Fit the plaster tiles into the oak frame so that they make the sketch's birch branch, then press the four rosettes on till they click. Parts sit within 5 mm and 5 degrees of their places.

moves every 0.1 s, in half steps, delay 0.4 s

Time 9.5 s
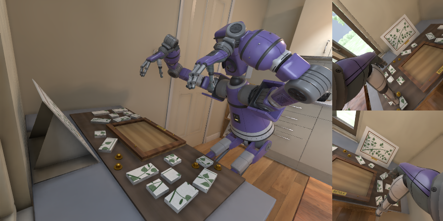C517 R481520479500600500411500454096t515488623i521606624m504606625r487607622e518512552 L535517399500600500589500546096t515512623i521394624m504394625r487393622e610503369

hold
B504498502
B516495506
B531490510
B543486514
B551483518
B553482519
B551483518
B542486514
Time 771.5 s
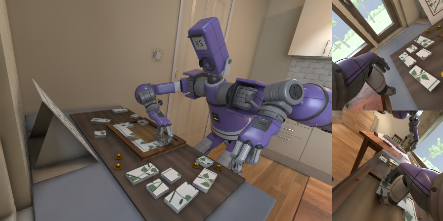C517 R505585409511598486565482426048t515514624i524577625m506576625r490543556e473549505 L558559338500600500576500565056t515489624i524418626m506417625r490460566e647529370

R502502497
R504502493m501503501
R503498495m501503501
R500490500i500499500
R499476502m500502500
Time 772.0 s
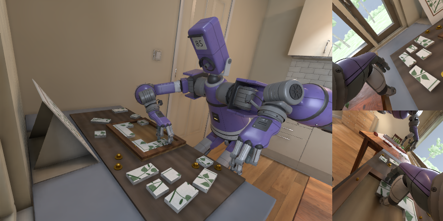C517 R505585409511598486565482426052t515512624i524581625m506579625r490543556e473549505 L558559339500600500576500566056t515489624i524418626m506417625r490460566e647529370

R497462505t500499500i500501500m499502500r500500501
R490460515502498501500i500502500m499501499r500498505
R483466530502496501500r500499505 L497500501500498500500
R469472552503492502500r500499505 L486504503500492500500
R458478573502488504500r500499505e495482561 L471510508500482500500
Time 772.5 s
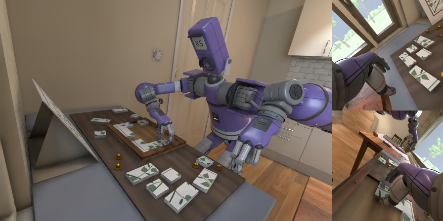C517 R506582409511598487565483426054t515512624i524580625m507582626r490543556e473548504 L558559338500600500576500566056t515489624i524418626m506417625r490460566e647530370

R446486592502486504500r500499504 L450520515500466500500
R439494603504484505500r500499503 L429526521500454500500
R433500612506482506500 L407532526500442500500
R436500611506482506500e512488579 L396536529500432500500
R434500615506482506500e514482575 L390540532498426499500
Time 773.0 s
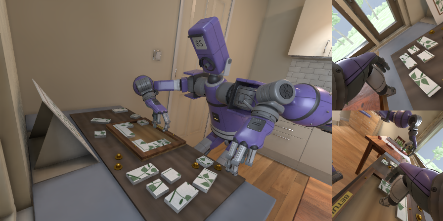C517 R498574422509599489570485430056t515511624i524582625m506583625r490541564e471543512 L553561339500600500569500573056t515489624i524418626m506417625r490460566e645529368

R432500613506482506500e516486567 L389538533498426499500
R433502612507482504500e517488558 L389528533498428499500e315496503
R436502611507482504500e519488552 L390516532500430500500e325476526
R438504608507482504500e519488545 L395508530498432499500e337462543
R441508604507484504500 L401508529498434499500e350458561
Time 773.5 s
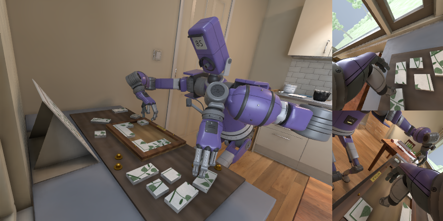C517 R481573452505600493581492442056t515511624i524582625m506583625r490540566e474541534 L528570347500600501517499599056t515489624i524418626m506417625r490460566e610529354

R449518588505486503500 L413514525497444501500e375474565
R457528575505488503500 L428524520499454502500e400486564
R467540555505490503500 L447538516499466502500e425500554
R479542536503494502500 L465540511499476502500e450506542
R487532520 L480534506499486502500e468506527
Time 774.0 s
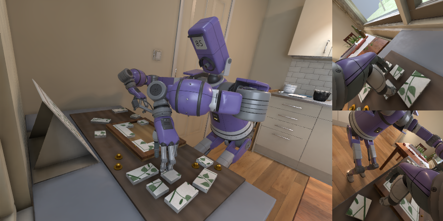C517 R464574480502600498589497454056t515511624i524582625m506583625r490540566e479538548 L500574355501600501456500590056t515489624i524418626m506417625r490460566e565523362

R494520510502498501500 L489520502499494502500
R498510503 L496510500
hold
hold
R500500500
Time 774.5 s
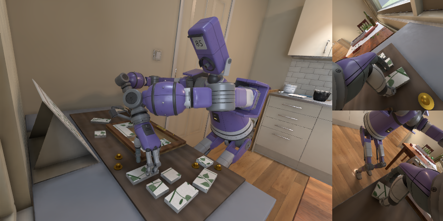C517 R458583491501600500592499460056t515511624i524582625m506583625r490540566e481539552 L489583358500600500435500576056t515489624i524418626m506417625r490460566e546522376

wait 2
L500502500
L500506500
L500510500
L499512502
L499512502
L500512500
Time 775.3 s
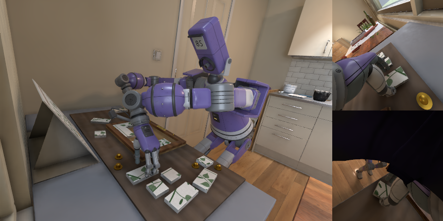C517 R458584492500600500592500461056t515511624i524582625m506583625r490540566e481539552 L489584358500600500435500576056t515489624i524418626m506417625r490460566e546523376

L500512500
L500512500
L500510500
L500508500
L500506500
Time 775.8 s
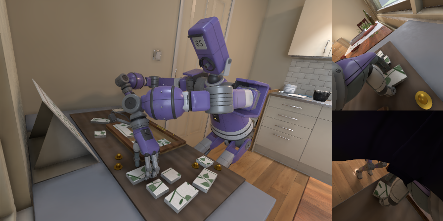C517 R458584492500600500592500461056t515511624i524582625m506583625r490540566e481539552 L489587358500600500435500576056t515489624i524418626m506417625r490460566e545525376

L500500500
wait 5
L497498501
L497496501t500496500i500503500m500503500
Lt500491500i500508500m500508500
Lt500488500i500512500m500512500
Lt500489500i500512500m500512500
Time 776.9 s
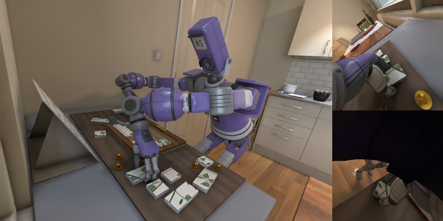C517 R458584492500600500592500460056t515511624i524582625m506583625r490540566e481539552 L489589358500600500435500576056t515489624i524418626m506418625r490460566e545526376

Lt500497499i500501499m500500499
Lt501491499i499501499m500500499r500500498
Lt501486497i499503498m500502498r500500497
Lt501488498i499505499r500500497
Lt501488498i499507499m500506498r500500497
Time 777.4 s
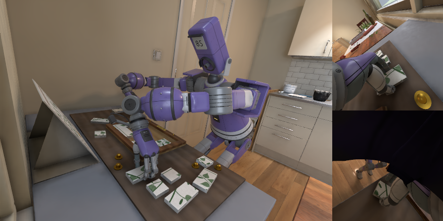C517 R458584492500600500592500461056t515511624i524582625m506583625r490540566e481539552 L488588358500600500435500576045t515485625i524425626m506425626r490460566e545526376

L500494500m500507499r500500497
L500486500r500500497
L500476500
L500470500r500499497
L500472500
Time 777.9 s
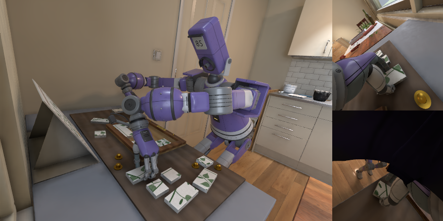C517 R458584492500600500592500460056t515511624i524582625m506583625r490540566e481539552 L488588358500600500435500576045t515483624i524423625m506423625r490460562e545526376

L500480500e498480503
L500490500r500499498
hold
hold
Lt500488498r500499499
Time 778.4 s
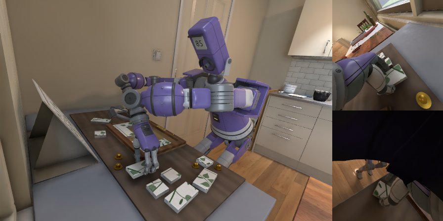C517 R458584492500600500592500460056t515511624i524582625m506583625r490540566e481539552 L488583358500600500435500576045t516483624i524423625m506423625r490459558e546523376

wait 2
L501492506499510497500e504482500
L500482514499522497500e508468498
L501472524498536499500e521460490
L503470533498550499500
L503476540499562497500
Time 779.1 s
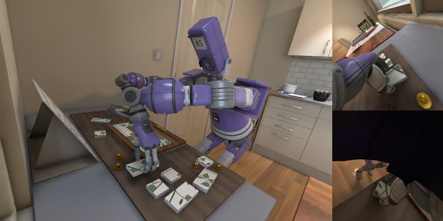C517 R458584492500600500592500461056t515511624i524582625m506583625r490540566e481539552 L488581358500600500435500576045t515483624i524423625m506423625r490457555e545521377

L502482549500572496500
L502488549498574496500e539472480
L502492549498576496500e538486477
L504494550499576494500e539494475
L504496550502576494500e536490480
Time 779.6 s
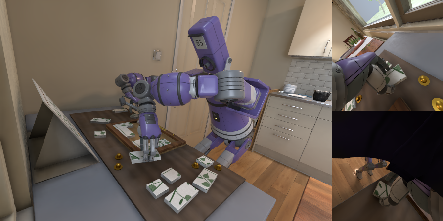C517 R458584492500600500592500460056t515511624i524582625m506583625r490540566e481539552 L489575365502600498468502595045t515483624i524423625m506423625r490457555e551512373

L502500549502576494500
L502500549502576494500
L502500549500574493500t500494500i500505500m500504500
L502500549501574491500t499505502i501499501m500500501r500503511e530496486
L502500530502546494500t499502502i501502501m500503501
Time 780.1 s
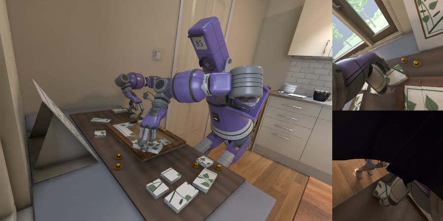C517 R458584492500600500592500461056t515511624i524582625m506583625r490540566e481539552 L490573379504600495539504592043t515482624i523424625m506424625r490457555e561508368

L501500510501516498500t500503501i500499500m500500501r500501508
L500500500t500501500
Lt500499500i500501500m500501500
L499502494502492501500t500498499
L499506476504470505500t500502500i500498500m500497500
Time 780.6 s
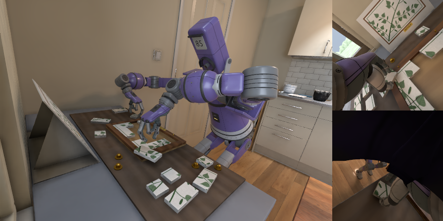C517 R458584492500600500592500460056t515511624i524582625m506583625r490540566e481539552 L490573391506599491585499552028t515474624i524430625m506430625r490460564e569507364

L500512460506448509500t500510500i500491500m500490500
L501518453508440510500t500514501i500488500m500488500e490512501
L502522459506446509500e490512501
L501520472504462505500m500496500e489510502
L499514487503482502500
